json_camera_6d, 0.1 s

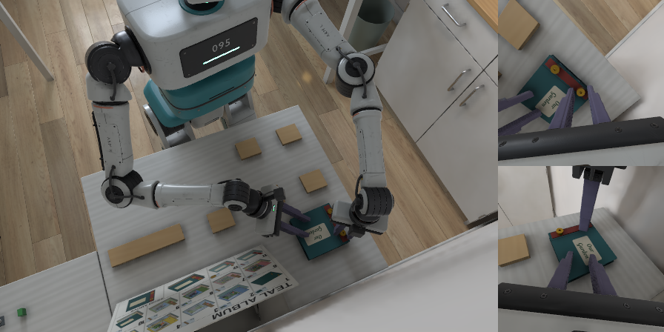R 157 173 1014, 73 39 57, -15 89 -42, 35. L 267 188 1006, -3 43 90, 97 24 -9, 28. Base. Camera 1024, 3 -42 -90
{"right": {"position": [0.157, 0.173, 1.014], "rotation": [0.672, -0.223, -0.706, -0.150, 0.893, -0.425], "gripper": 0.035}, "left": {"position": [0.267, 0.188, 1.006], "rotation": [0.253, -0.871, 0.420, 0.967, 0.239, -0.086], "gripper": 0.028}, "base": [0.000, 0.000, 0.000]}

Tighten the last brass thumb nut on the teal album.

{"right": {"position": [0.155, 0.175, 1.020], "rotation": [0.683, -0.215, -0.698, -0.151, 0.893, -0.423], "gripper": 0.035}, "left": {"position": [0.267, 0.188, 1.007], "rotation": [0.254, -0.871, 0.420, 0.967, 0.240, -0.086], "gripper": 0.000}, "base": [0.000, 0.000, 0.001]}
